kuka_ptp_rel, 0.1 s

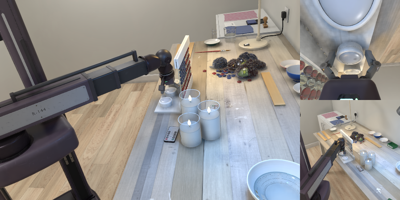R joints -87 84 111 7 -83 137, 58 700 17, -11 13 -99, -77 -64 0, 70. Torso joints 470. Camera 968 100 600, -77 41 -48, 54 82 -17

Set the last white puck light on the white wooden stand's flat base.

PTP_REL {A1 0.07, A2 -0.1, A3 -0.1, A4 0.00, A5 -0.02, A6 -0.07}
SET_torso({t1 2.8})
